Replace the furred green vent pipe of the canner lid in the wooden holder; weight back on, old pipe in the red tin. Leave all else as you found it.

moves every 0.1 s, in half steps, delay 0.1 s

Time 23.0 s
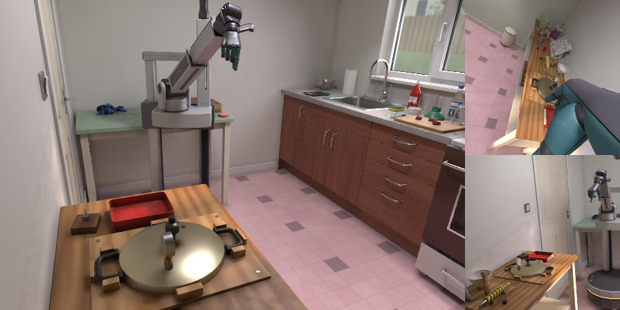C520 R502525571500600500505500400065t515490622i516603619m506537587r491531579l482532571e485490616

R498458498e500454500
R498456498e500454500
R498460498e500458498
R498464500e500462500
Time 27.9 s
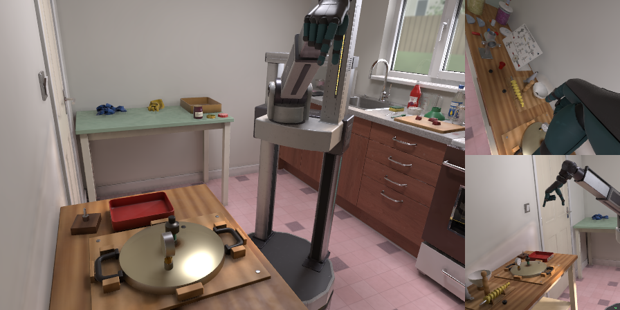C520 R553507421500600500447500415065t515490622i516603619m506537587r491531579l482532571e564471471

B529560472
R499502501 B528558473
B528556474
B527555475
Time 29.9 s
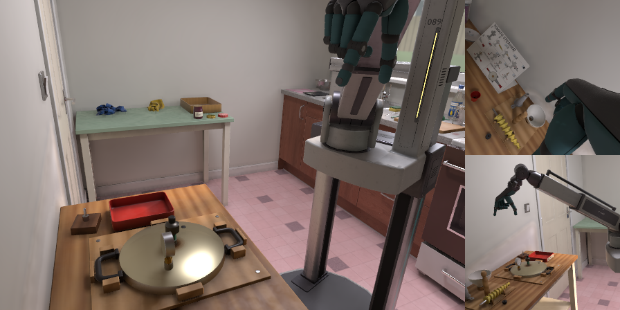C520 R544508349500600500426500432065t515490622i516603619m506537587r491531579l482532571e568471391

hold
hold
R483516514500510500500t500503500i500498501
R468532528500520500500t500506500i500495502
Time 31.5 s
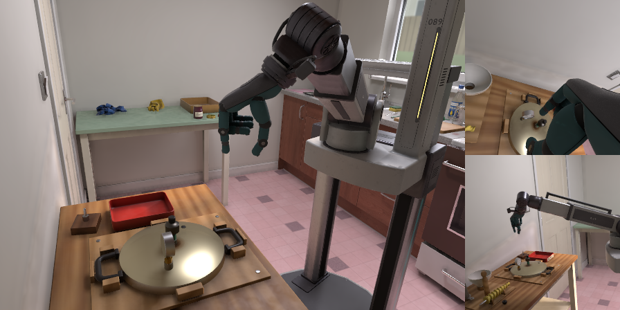C520 R505546385500600499401500514021t515518622i515572623m506537587r491531579l482532571e546504405

R434564557503548499500t501509497i502484497m500499498r500499497l501500499
R433564559503548499500t500499500i499500500m500499500r500500499l501500500
R433566559502546501500t500502500i500503500
R436566558502544501500t501510498i501494499m500500499r500500499l501500500
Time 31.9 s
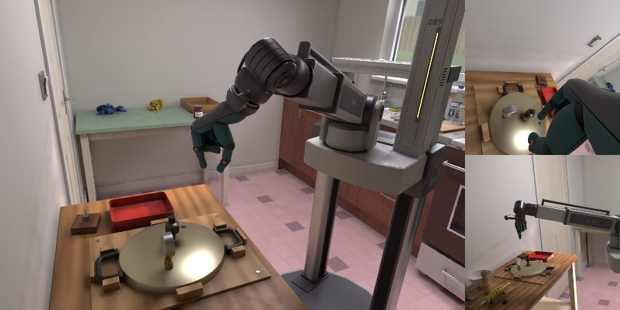C520 R491560398501600499412501548013t515523621i515565622m507536586r491531578l482532570e532515407

R434564557502542501500t500502500i500504500m500501500r500500499l500500501
R433564559500540500500r500500499
R436566558500536500500i499508501m500500501r500500501
R440568556502534501500r500500501
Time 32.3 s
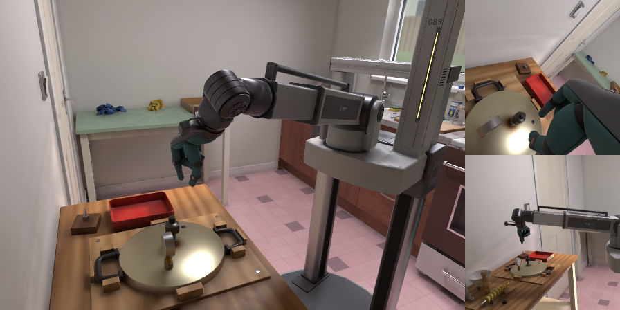C520 R476574411500600499432501573013t516525621i515570623m507537586r491531578l482532570e516527411

R451578548502530501500r500499500
R466586536500526500500r500500499
R484578521500518500500
R498560508500510500500
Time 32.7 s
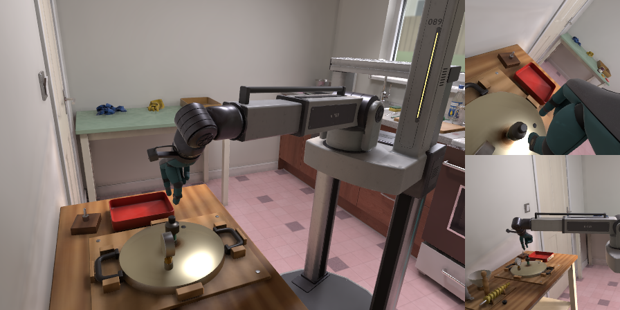C520 R467591421500600500449501586015t515524622i515571623m507536587r491531578l482532571e503541415

R504534502
R503512499
hold
hold
hold
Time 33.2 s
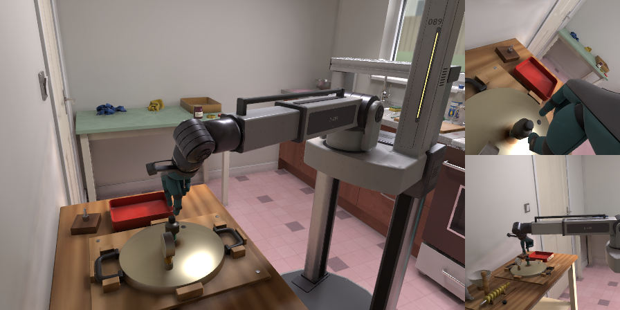C520 R467597421500600500451500587015t515524622i515571623m507536587r491531578l482532571e502548416

hold
R498504499
hold
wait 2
R496522503
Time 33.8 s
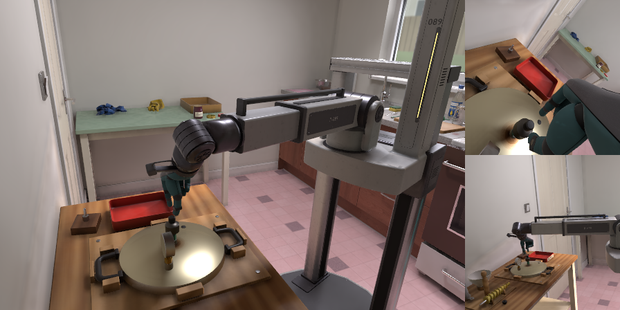C520 R467597421500600500451500587015t515524622i515571623m507536587r491531578l482532571e502548415

R494538506
R495540504
R497532501
R499520502
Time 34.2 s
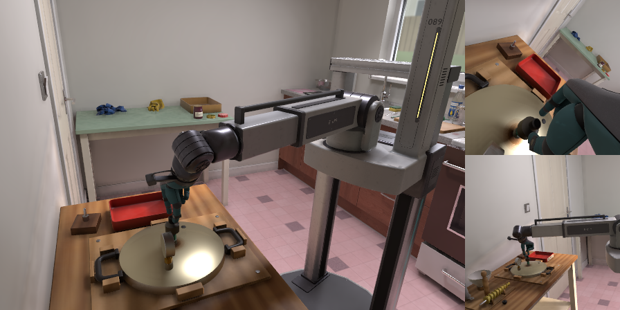C520 R467604421500600500451500587015t515524622i515571623m507536587r491531578l482532571e501553416

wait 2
R498502499
Rt500501501i500496500
Rt500505500i501493499
R500504500t500508500
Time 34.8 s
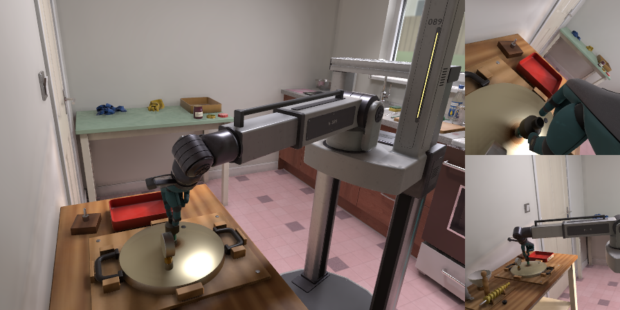C520 R467605422500600500451500587014t515524622i515570623m507536587r491531578l482532571e501555416

Rt499510500i500495500
Rt500504500i500497500
Rt500504500i500495499
Rt500501499i500502500
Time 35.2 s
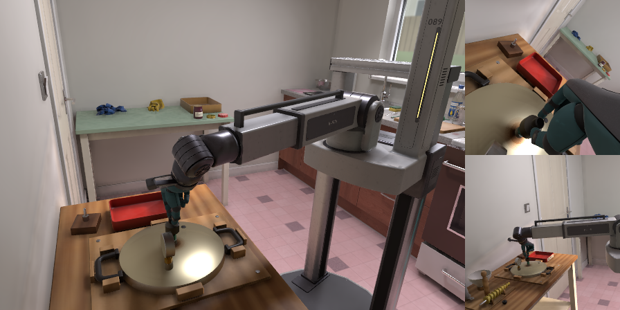C520 R467606422500600500451500587002t515533622i516564622m507536587r491531578l482532571e501555416

Rt501507498i501497500m500499498r500499498l501500499
Rt501512496i501492499m500498496r500499496l502499496
Rt501512496i501488498m500498496
Rt501512496i502486497m500498496r500499496l502499496
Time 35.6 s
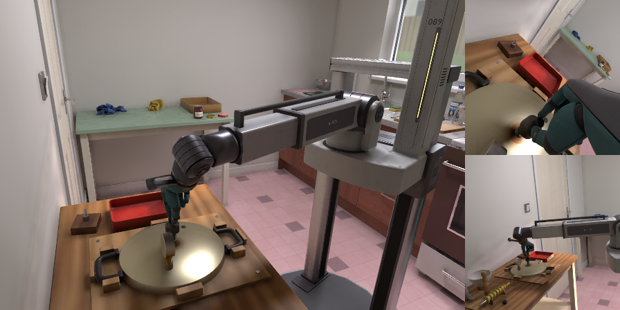C520 R467606421500600500451500587000t515535621i516564623m507535585r491531577l482532569e501555416

Rt501513496i502486497m500498496r500499496l502499496
R500500500i502487497m500498496r500499496l501499496
R500496500m500499496r500499496l501499496
R498484499t502515494i502489497m500499496r500499496l501500497
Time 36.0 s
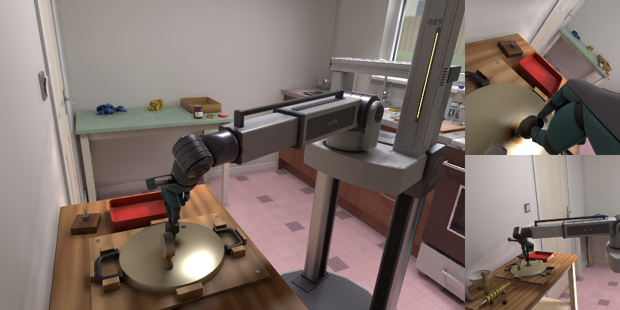C520 R467606422500600500451500587000t515534622i516562622m507533581r492530573l484530564e501555416

R500470500m500499496r500499496l501500497
R503456499m500499496r500499496
R511446497
R541450488t502515495m500500497r500500496l500501499
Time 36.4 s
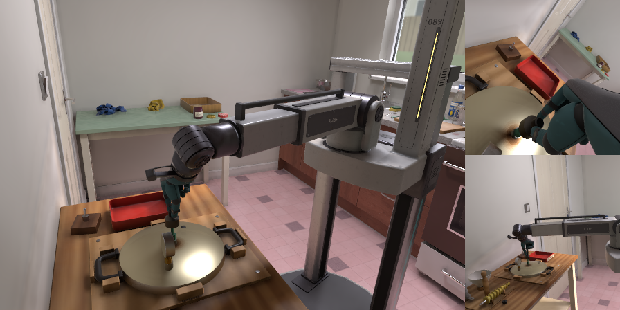C520 R467599421500600500451501587000t515534622i516562622m507532575r492529569l484530560e502550416

R572464481
R590482474
R597498474m500501498r500500497l500501499
R600506473
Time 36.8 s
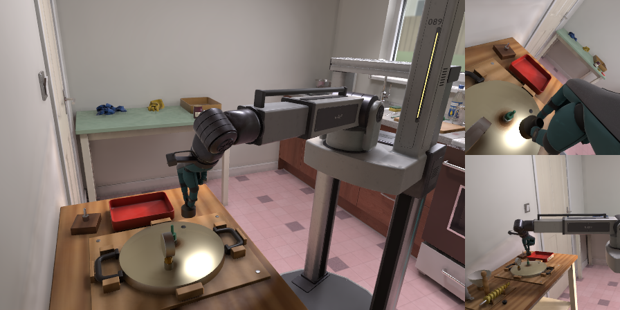C520 R481591417500600499451500587000t515534622i516561622m507532573r492529566l483530558e514543413

R598510472
R592522473m500500498r500500497
R582542477
R554570484
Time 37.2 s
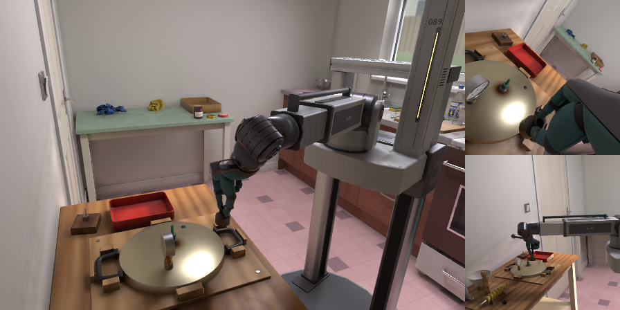C520 R499592412500600499451500587000t515534622i516561622m507533571r492528565l483531556e533545410

R523592492
R505600498
R500596500
R500576500
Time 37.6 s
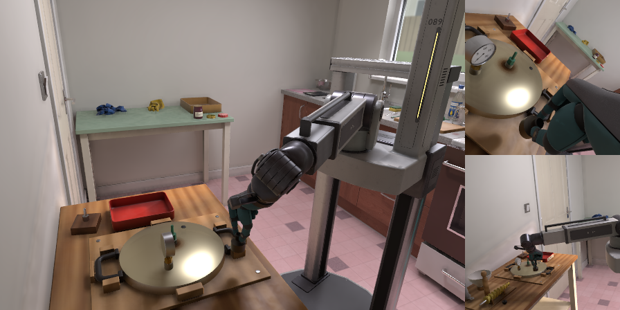C520 R509608409500600500451500587000t515534622i516561622m507532570r492528564l483531556e539560408

R500554500500500500500
R500536500
R497522501
R499510502
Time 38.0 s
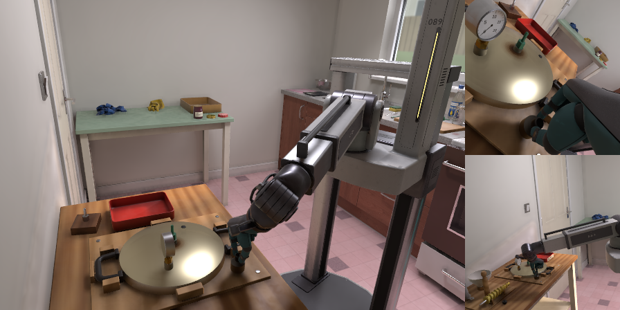C520 R509624409500600500451500587000t515534622i516561622m507532570r492528564l483531556e539571408

hold
hold
R498504499
Rt502512496i501492498r500500499
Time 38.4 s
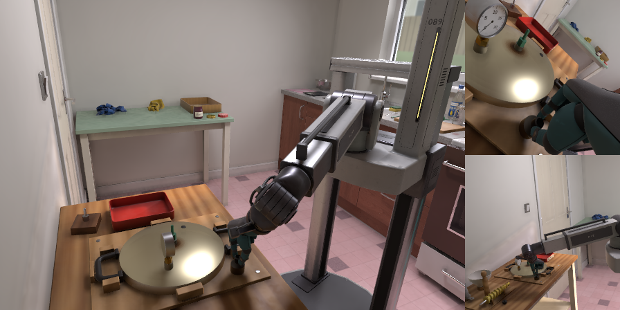C520 R509625409500600500451500587000t515534622i516562622m507532570r492528564l483531556e539571408

Rt500504499i500497500
R500502500t500499500i500501500r499500500l500500499
Rr499500500l500500499
Rt500499500r500500499l500500501
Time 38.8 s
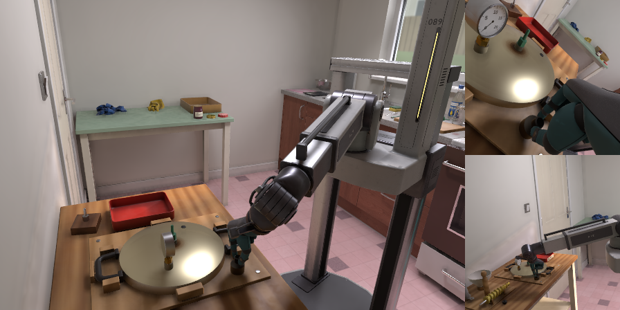C520 R509625409500600500451500587000t515534622i516563622m507532570r492528564l483531556e539571408

Rt500499500i500501500r501500500l500500501
R498498499t500497500i500502500
R498480499t500493500i499506501m500500504r500500503l500500502
R499458502t500492500i499508501m500501507r499501506l500500508
R496432503i499506500m500502512l500500510
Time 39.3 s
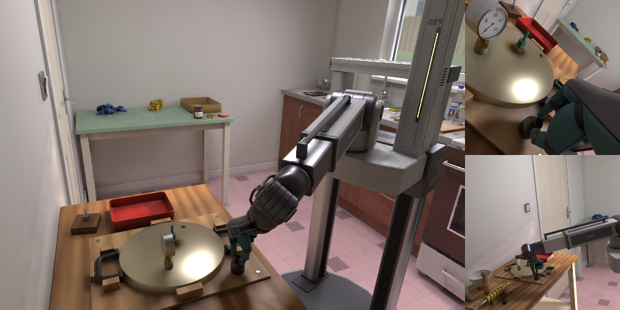C520 R509624409500600500451500587002t515531622i516565623m507532570r493528564l482531556e539570408

R486416504i499502500r499502509
R462422511500502500500m500502506l500501506
R436440517m500502504r499502506l500502506
R414462523500502500500r500501503l500501503
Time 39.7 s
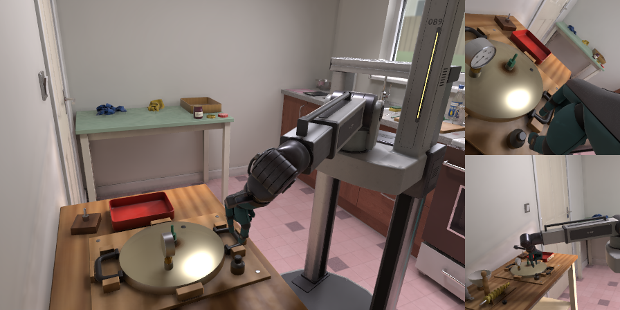C520 R506606410500600500452500588013t515524622i515571623m507534582r492530574l482531566e536556409

R406480526500502500500m499501503l500501502
R402488528502504501500l500500502
R402492528m500501502
R403502526499504502500
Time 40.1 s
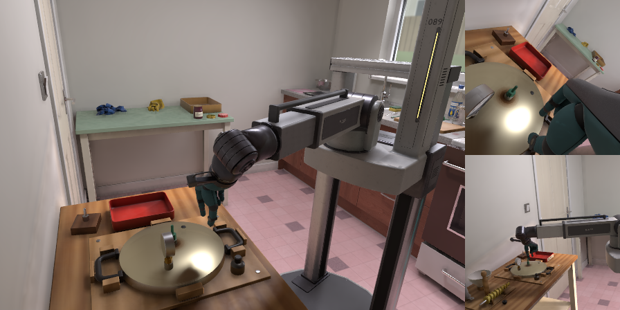C520 R486600416501600500454500589014t515524622i515571623m506536585r492531578l482532570e518550412

R411516524
R436546517500502500500m500500501
R465570510502504501500
R486570504
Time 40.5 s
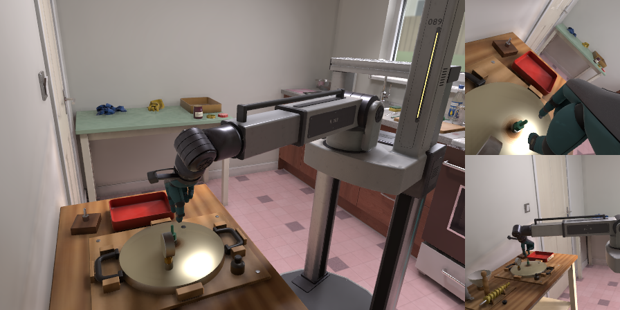C520 R469602421501600500455501589015t515524622i515571623m507537586r492531578l481532571e501553415

R496556503499502502500
R499542502
R500536500500502500500
R500522500
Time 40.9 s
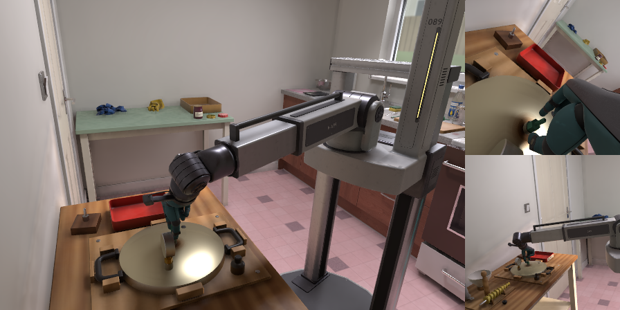C520 R466616422500600500457500590015t515524622i515571623m506537587r492531578l481532571e500564415

hold
hold
hold
R500500500t500504500i501494500
R500498500t500508500i501491499
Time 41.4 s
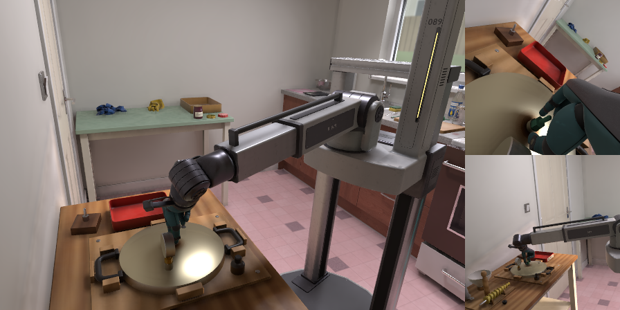C520 R467618422500600500458500591015t515524622i515571623m506537587r492531578l481532571e500566415

Rt500511500i501489499
Rt500505500i500496500
R498502499500498500500t500505500i500504501
Rt501509497i502491498m500500499l501500500
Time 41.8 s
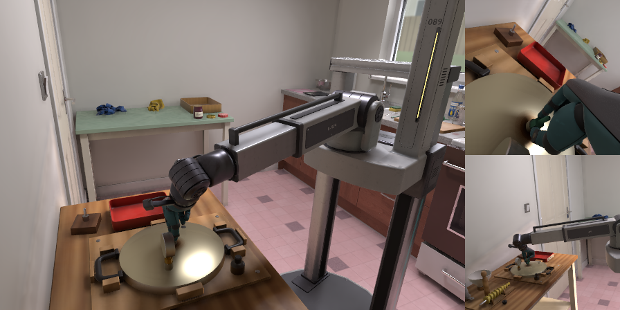C520 R467618422500600500458500591002t515533622i516563622m506536587r492531578l481532571e500566415

R500502500500498500500t504530485i506468488m500498496r500499497l501500497
R500502500500496500500t508544469i511451471r500499496l502499496
R500502500500490500500t509547462i512448464m500498496r500499496
R500502500500482500500t509548462i513448463m500498496r500499496l502500496
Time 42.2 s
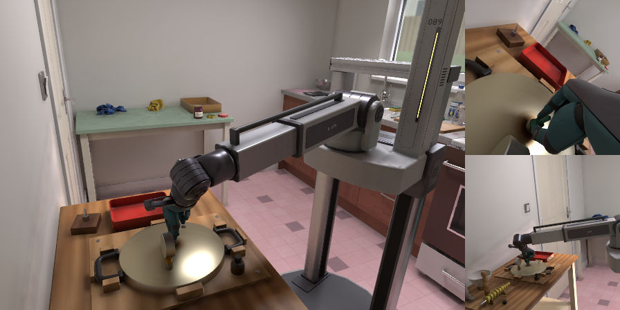C520 R467618421500600500455500589000t516537621i516561622m506535584r492531575l482531568e500566415

R499502502500470500500t508546465i512448464m500498496r500499496l502500496
R498502504500456500500t508545465i513446462m500499496r500499496
R496502503497438501500t507545464i513446461m500499496r500499496l501499496
R496502503497422501500m500499496r500499496l500499496
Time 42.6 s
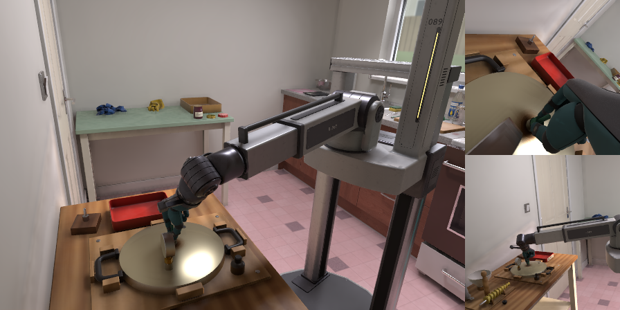C520 R467618421501600500433500574000t519539621i516563622m507533579r492529571l484531563e505566419

R495502502499408502500i513445461m500499496r500499496
R495502502500400500500m500499496r500499496l500500497
R496502500498394499500t504544465m500499496r500500496
R495502502497394501500
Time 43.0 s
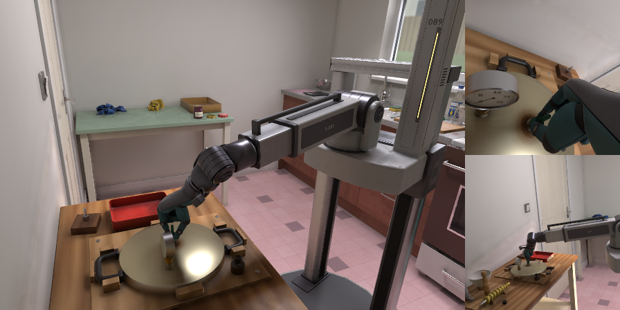C520 R467618422501600501401501514000t519539621i516563622m507532574r492528567l483530559e513565434

R496502500497394501500i513445460m500500497r500500497l501501499
R494502499497396501500
R494502499496396500500
R494502499496394500500
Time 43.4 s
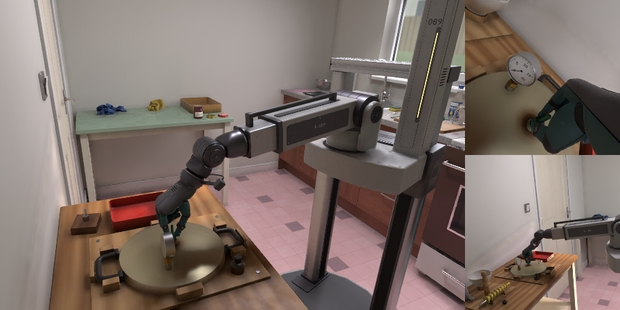C520 R467618422501600502415501448000t517539621i516563622m507532572r492528565l483531557e509565452

R495502497498394499500
R495502497498394499500t505544466m500500499r499501498
R496502495496394498500
R496502495496394498500
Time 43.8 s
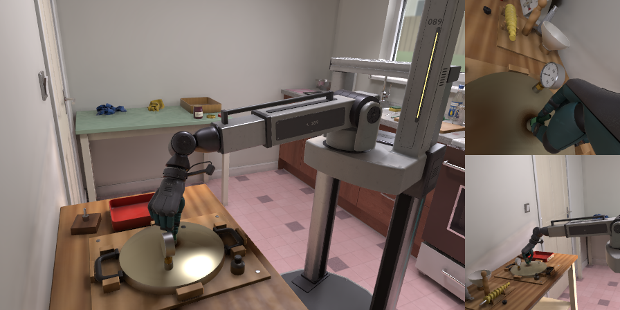C520 R466618423499600501487501401000t517539621i516563622m507532571r492529564l483531557e492565460

R497500494499394497500
R497500494501396498500
R498502495501394498500
R499500493499402497500
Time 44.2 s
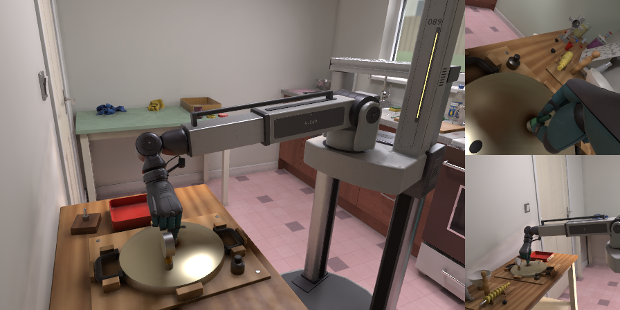C520 R466618422499600500561501421000t515539620i516564622m507532571r492529564l483531556e471566453

R501500494499438497500
hold
hold
hold
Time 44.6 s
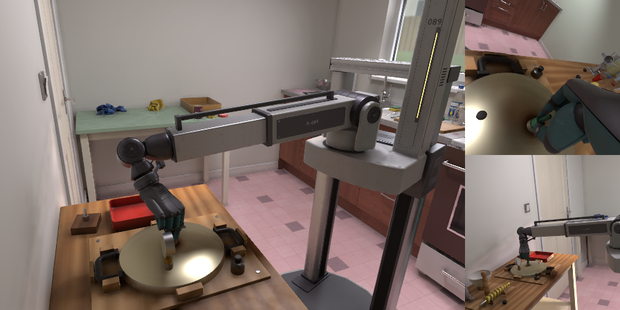C520 R466618422500600500586500448000t515539620i516563622m507532570r492529564l483531556e462566444

R502500496t503525486i506467486r500500499l500500501
R502498496500504500500t500501500i500501500r500500499l499500500
R502498496500506500500t500499500r499500500l501500500
R499500497500510500500i500502500r499500500l501500500
R499500497500522500500t500501499i500501500r500500501l501500500
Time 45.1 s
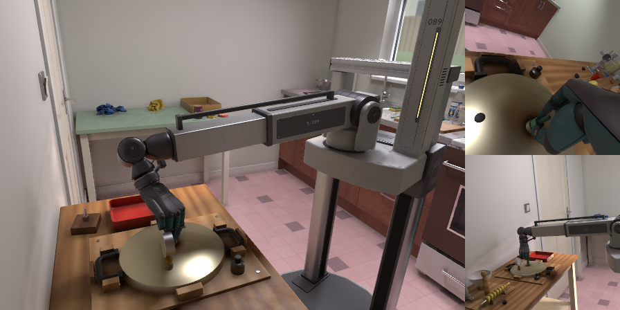C520 R466618422500600500584500446000t515536622i516564622m507532570r492529564l482531556e463566444

R501500498500534500500i500502500r501500500
R502502501500556500500t500498499i500505501m500500501l500500501
R501502503500578500500t500492500i499509501m500500506r500500503l500499505
R501502503500592500500t501488500m500502511r499501509l500500510
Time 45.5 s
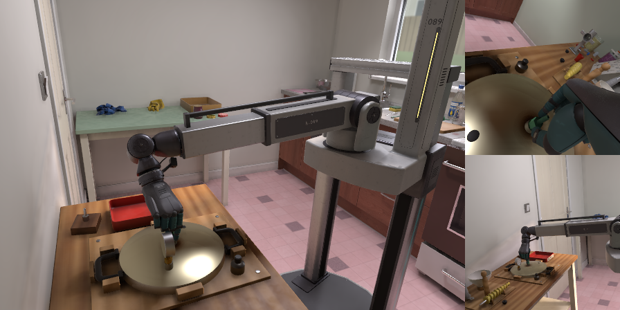C520 R466617422500600500561500421002t514533621i516568623m507532571r493529565l483531557e467566450

R502502501500598500500i499505500m500501508l500500507
R502504501499600502500t500496501m500501504r499501506l500500506
R502504501501602503500i500499500m500501503r500501503l500502506
R502502501501602503500m500501503r500501503
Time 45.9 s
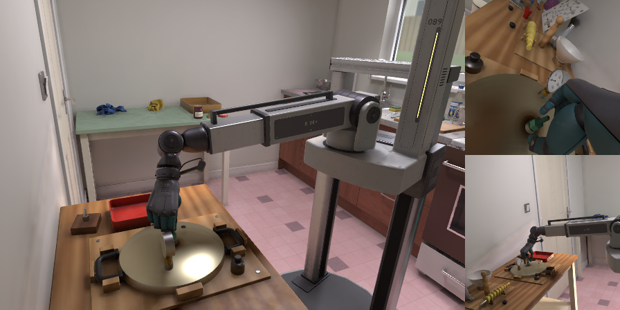C520 R466618422501600500492500400016t515523622i515574623m507533580r492530574l482530565e484565459

R502502501501600503500t500501500i500498500r500501503l500502504
R502502501499600502500i500498500m499501503
R501502498501600503500i500497500m499501503l500500502
R501502498502600501500i500498500m500501503
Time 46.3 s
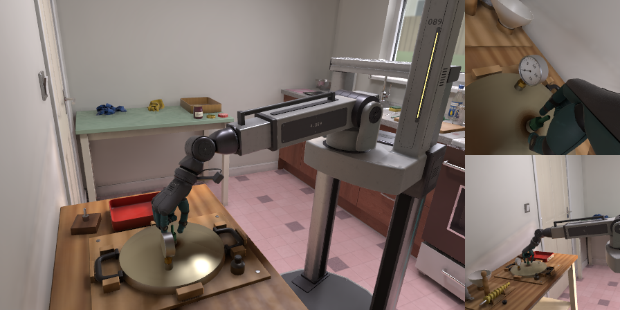C520 R466618422501600500432501427014t515524622i515573623m507534583r492531578l482532569e503565457

R499500497502602501500m500501502l500500501
R499500497503602504500m500502502
R499502497503600504500
R498502499502602501500m500501501
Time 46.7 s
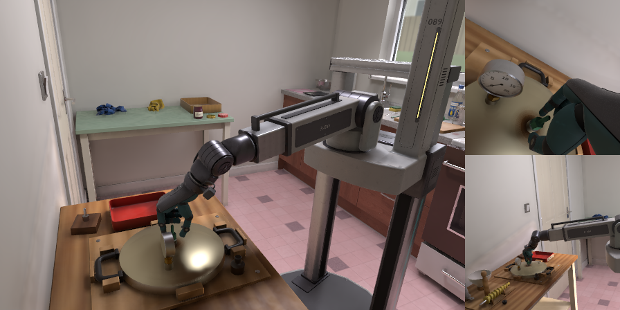C520 R467617422501600499400501503014t515525622i515571623m506536586r492531578l482532570e513565443

R498500499503602499500
R499500497504602500500
R499502497504602500500
R496502498503602499500
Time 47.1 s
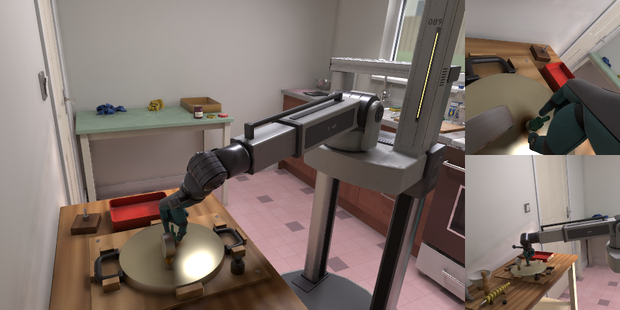C520 R467617421500600499429501571014t515525622i515571623m506537587r492531578l482532570e509565424

R496502498503600499500
R498502499504600497500
R497502501502594496500
R497502501501560498500
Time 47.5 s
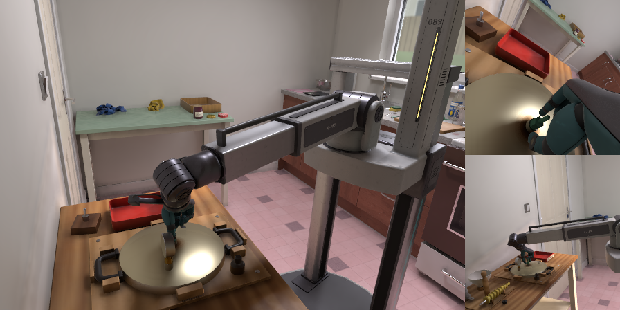C520 R467617421499600499496501600014t515525622i515571623m506537587r492531578l482532570e492565411

hold
R500502500501504498500
hold
Rt500502500i500495500
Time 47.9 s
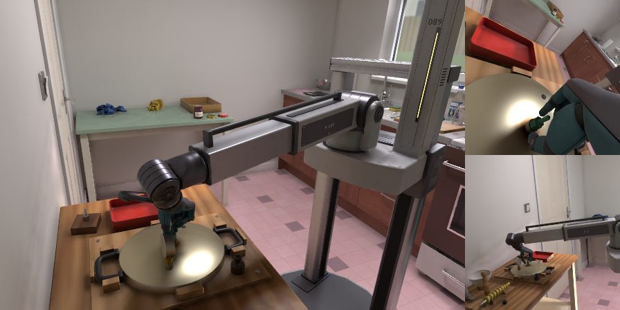C520 R466617421500600500514500599014t515525622i515571623m506537587r492531578l482532570e485566409

R499504502500494500500t500505500i500492499
R499504502500490500500t500509500
R500504500500488500500i501495499
R498504499500488500500i500499500
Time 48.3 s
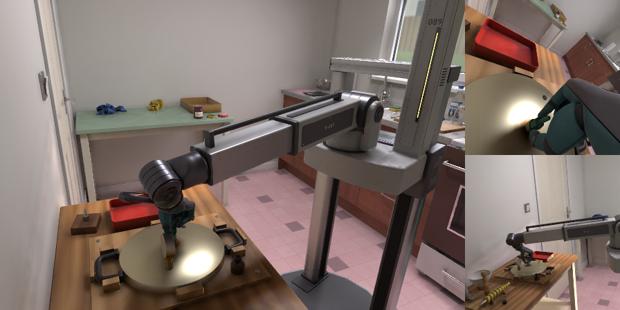C520 R466618421500600500511500599006t515529622i515564622m506537587r492531578l482532570e486566409

R500502500500490500500t500504500i500504501
R500502500500490500500t500503498i500499500m500499499r500500499
R500502500500488500500t501512496i501489498m500498496r500499497l501500497
R499502502500482500500t502519492i503480495r500499496l502499496
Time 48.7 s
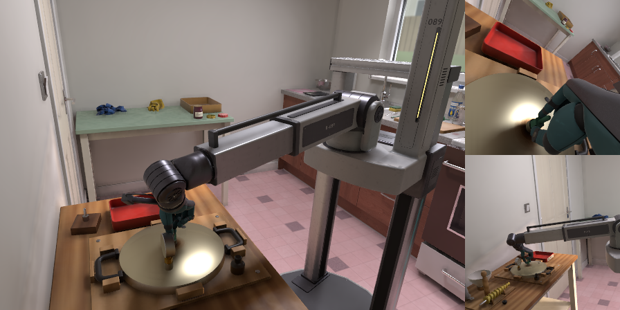C520 R466618421500600500501500600001t515535622i516565623m506536586r492531578l482532570e488566410

R499502502500464500500t502519492i503481495m500498496r500499496
R500502500500444500500t502522491i503480494m500498496r500499496l502499496
R500502500500422500500m500498496r500499496l501499496
R499502502500406500500m500499496r500499496l501499496
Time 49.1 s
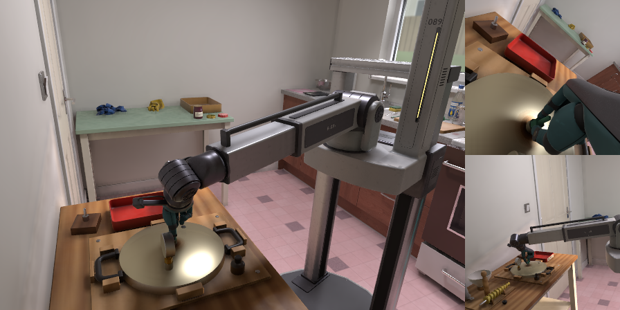C520 R466618421501600500468500595000t515536621i516562622m506534581r492530574l483531565e495566412

R501502503499398502500m500499496r500499496l501499496
R501502503497398501500m501499496r500499496
R499502502497398501500m501499496r500499496l500500498
R499504502497396501500m500499496r500499496l500501498
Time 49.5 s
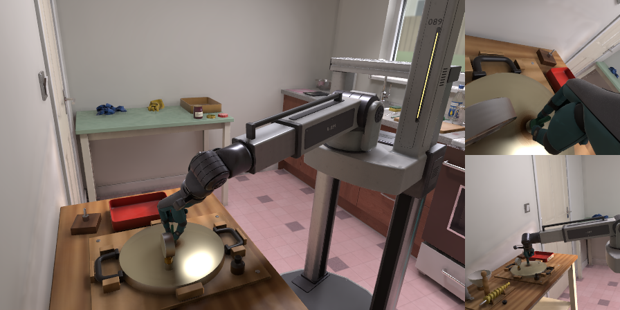C520 R467618422501600500412501547000t515536622i516561622m507532576r492528570l484530560e510565426

R499504502497398501500
R499502502497398501500m500500497r500500496l500501499
R498502504497398501500
R496504503497398501500
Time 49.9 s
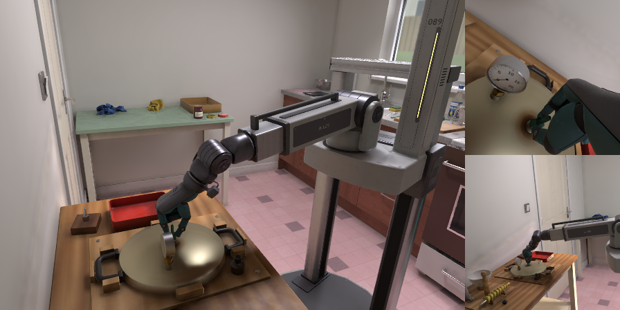C520 R467618422501600501404501471000t515536621i516562622m507532573r492528566l483530558e513565445

R496502503498398499500t503521491m500501498r500501498l500500499
R497502501498396499500
R497502501496396498500
R497502501496396498500m500500499r500500498
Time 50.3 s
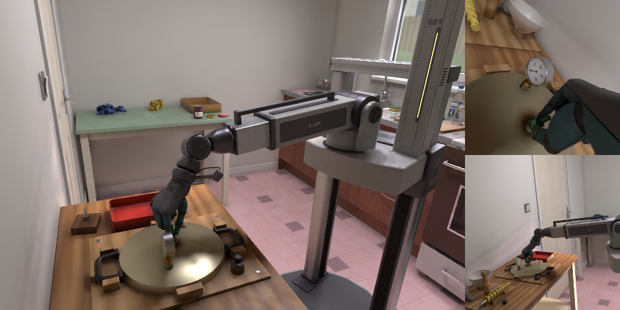C520 R466618422500600502443501418000t516536622i516562622m507533571r492529565l483531557e501565458

R496502500497396496500
R496502498499396497500
R496502498499396497500
R498502499499398497500
